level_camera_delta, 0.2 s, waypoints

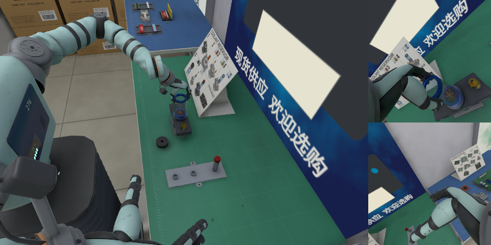R -14 272 108, 27 48 83, 82 33 -46, 81, tips 13 -10 103, 18 89 104, 3 90 105. L 1 629 710, 0 100 1, -91 0 -42, 47, tips 12 -9 104, 20 -70 105, 5 -69 105. Base. Camera 801, 2 74 67, 100 -3 0

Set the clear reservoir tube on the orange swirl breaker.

R500500501500500500500 L501501500498542500485t502482498i499508499m500505499 B500500500
